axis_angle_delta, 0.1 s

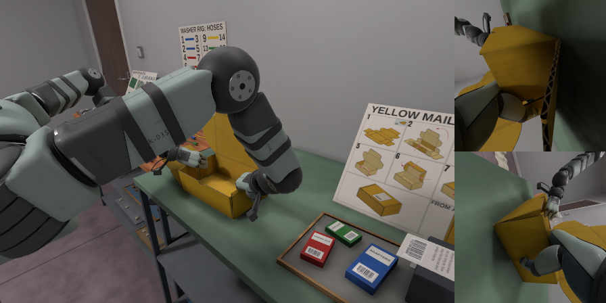R 541 -119 884, 41 20 -89, -6 98 19, 9, tips 13 32 102, 18 53 104, 4 54 105, -10 56 102. L 556 120 897, 81 8 -58, -15 99 -8, 0, tips 6 -32 104, 15 -41 104, 5 -38 52, -8 -36 47. Base. Camera 109 -563 1317, 57 71 -41, 76 -65 -6

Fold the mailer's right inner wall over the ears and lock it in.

right position: 0.0 0.1 0.3; rotation: 0.99 -0.04 0.15 0.2; gripper: 0.0; thumb: 0.4 2.4 -1.2; index: -0.1 -1.3 -0.5; middle: 0.0 -1.0 -0.4; ring: 0.0 -0.3 -0.1
left position: 0.0 0.0 0.0; rotation: 0.05 -0.80 -0.59 0.2; gripper: 0.1; thumb: 0.3 -1.8 -0.7; index: 0.1 1.1 -0.5; middle: 0.0 0.0 0.1; ring: 0.0 0.0 0.0
base: 0.0 0.0 0.0
